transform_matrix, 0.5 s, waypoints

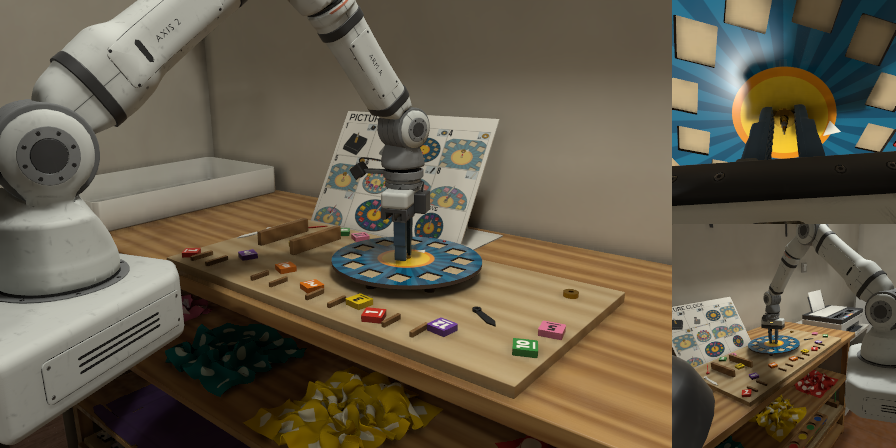R 549 -291 856, 1 0 -100, 100 1 1, 20. Base. Camera -443 -612 1201, 88 40 -27, 41 -91 -3
matrix: -0.013 1.000 0.010 0.549 1.000 0.013 0.004 -0.291 0.004 0.010 -1.000 0.856; gripper: 0.020
base: 0.000 0.000 0.000

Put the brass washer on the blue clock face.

matrix: -0.020 1.000 0.011 0.552 1.000 0.020 0.008 -0.291 0.007 0.011 -1.000 0.852; gripper: 0.010
